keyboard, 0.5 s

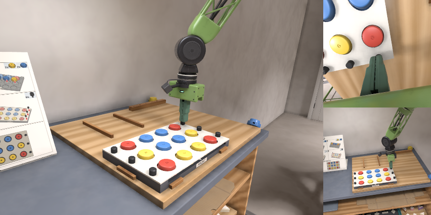R 87 250 695, 0 100 0, -75 0 66, 0. Base. Camera 301, 1 28 96, 100 -5 0

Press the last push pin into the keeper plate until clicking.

> d1 r25 z40
